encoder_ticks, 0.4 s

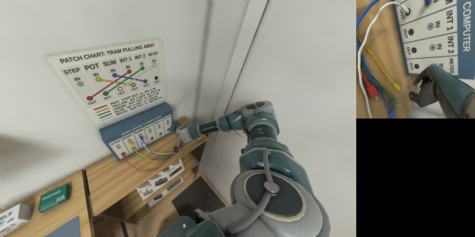R joints 62 62 -104 101 4 -47 51, 532 -315 79, 25 -53 -81, 90 43 -1, 8, tips 15 30 124, 15 64 126, 6 43 74, -10 40 66, -21 39 59. Torso joints 860. Base. Camera 105 -30 735, 59 -38 -71, -54 -84 0
2757,2756,870,3197,2097,1511,2626,8,15,30,124,15,64,126,6,43,74,-10,40,66,-21,39,59,860,0,0,2048

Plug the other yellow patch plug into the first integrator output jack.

2747,2738,847,3160,2061,1532,2669,8,14,30,124,15,64,126,7,43,73,-10,40,66,-21,39,59,859,0,0,2048
